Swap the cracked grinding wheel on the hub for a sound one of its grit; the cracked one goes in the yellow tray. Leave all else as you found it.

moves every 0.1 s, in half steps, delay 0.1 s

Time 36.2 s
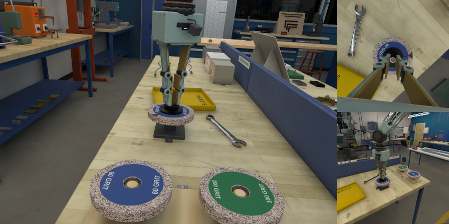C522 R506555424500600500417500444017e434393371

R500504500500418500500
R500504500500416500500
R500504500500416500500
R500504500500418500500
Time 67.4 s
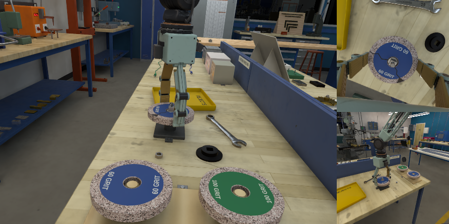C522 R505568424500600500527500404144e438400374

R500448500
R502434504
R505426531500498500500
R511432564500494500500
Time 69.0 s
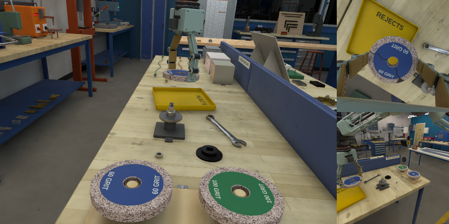C522 R516552487499600498545499411144e439432406

R511572562504492498500
R506580537504492498500
R504564517504494496500
R502540504504496498500
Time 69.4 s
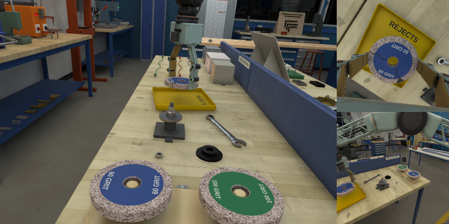C522 R518566500499600498551499414144e442453416

R500512498
R502500496
hold
hold
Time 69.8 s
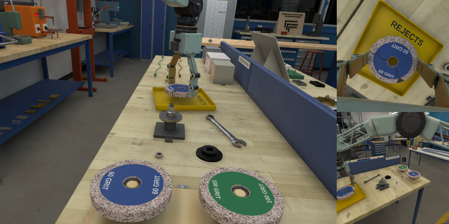C522 R518572501500600500552500415144e442454416

R498514500
R498530500
R500538500
R500526500
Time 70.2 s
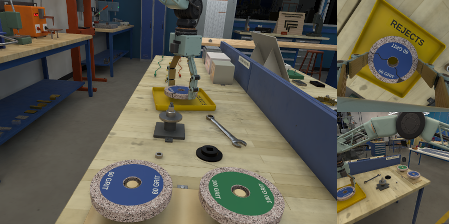C522 R518576501500600500552500415144e443456417

R500516500
R500514498500500500523
R500508498
hold
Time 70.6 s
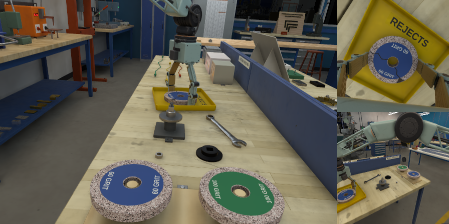C522 R518582501500600500552500415145e443459418

R498502500
hold
hold
hold
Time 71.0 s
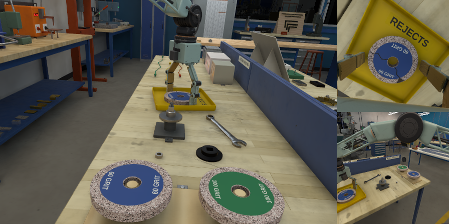C522 R518582501500600500552500415168e443459418

hold
R500474500
R500444498
R499410492500504500500
R496398481500506500500
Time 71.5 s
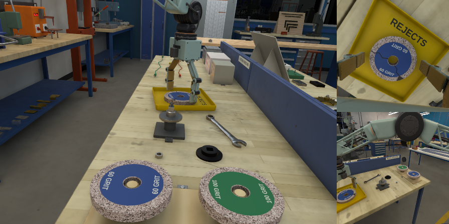C522 R518576501500600500552500415168e443456417

R492402459500508500500
R487416434498508500500
R484446410498508502500
R479472395498510502500
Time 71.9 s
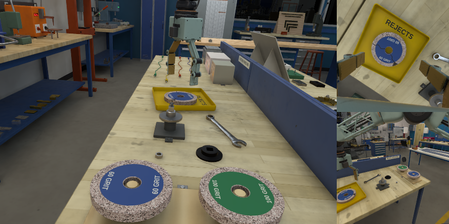C522 R516555490501600501547500412168e438430406

R480490387498510502500
R478496389498508502500
R478500389498508504500
R480500387496508504500
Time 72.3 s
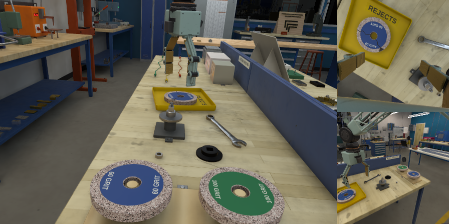C522 R512553470502600502542501409168e436414395

R480500387496508504500
R480500387496508504500
R480500387496508502500
R480500387496508502500
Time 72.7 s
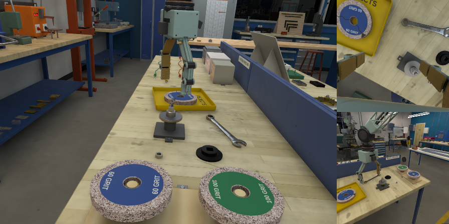C522 R507553443501600502535501406168e433398379

R478500387496510502500
R480500387496510504500
R480500387496508504500
R480500389496508502500
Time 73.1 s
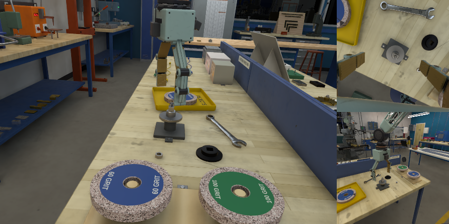C522 R503553422501600502529502404168e431390369

R480500389496508502500
R480500387496508502500
R482502387496508504500
R480500389496508502500
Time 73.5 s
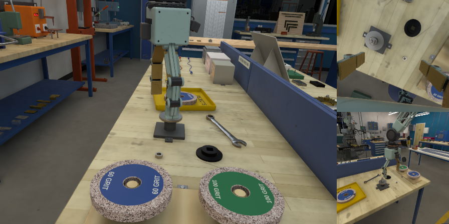C522 R498553399501600502524502403168e429382356

R480500387496510502500
R480500387496510502500
R482500387496508502500
R482502389496508502500
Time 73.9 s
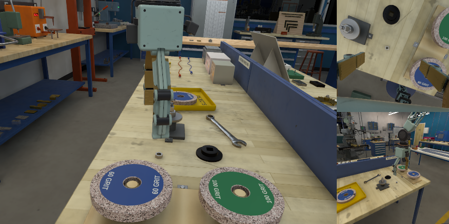C522 R493553372501600502516502401168e426374339

R480502387496508502500
R480506389496508502500
R483518398496508502500
R484530408496508502500
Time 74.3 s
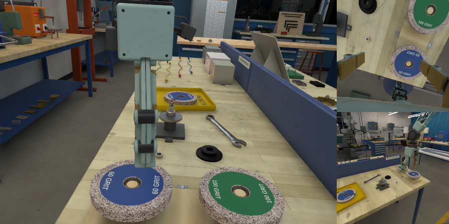C522 R489554351501600502511502401168e425371329

R491538439494506501500
R497534472494504501500
R501522494
hold
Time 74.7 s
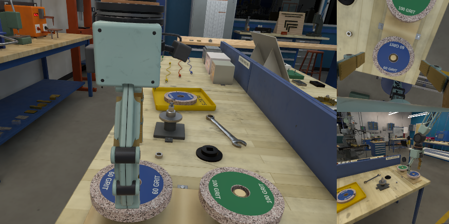C522 R487560337500600501507501400168e429373323

hold
hold
R502502500500500500500
hold
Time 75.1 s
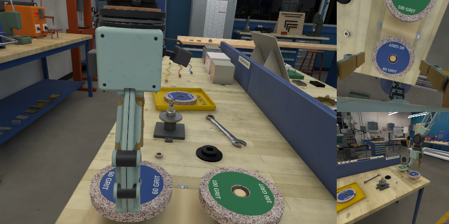C522 R487561337500600500507500400168e430374324

R500512498
R500530498
R500542498
R500540500
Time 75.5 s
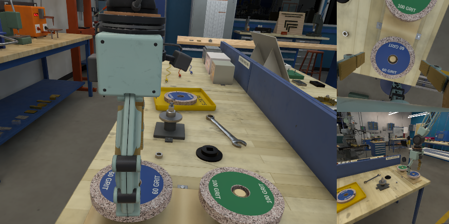C522 R487564337500600500507500400168e433375324

R500526500
hold
hold
hold
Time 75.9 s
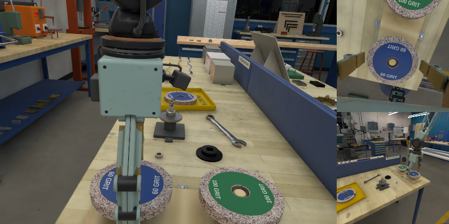C522 R487570337500600500507500400168e438379325

R500500500500500500460
R500500500500500500460
R500500500500500500460
R500500500500500500460
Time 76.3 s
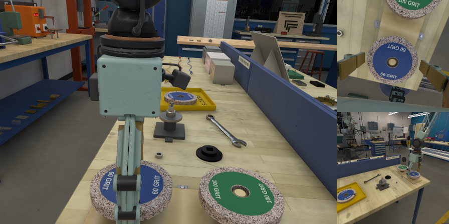C522 R487570337500600500507500400163e437379325

R500500502500500500472
hold
R500500500
hold
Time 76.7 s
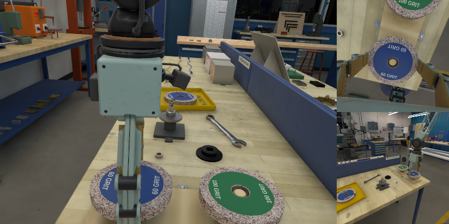C522 R487570337500600500506500400144e437379325

hold
hold
R500486500
R500472500
R500452502
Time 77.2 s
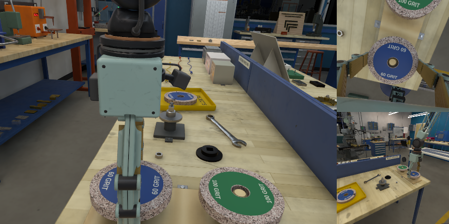C522 R487569337500600500507500400144e435377325

R501436508
R508430533
R513434562
R518458589
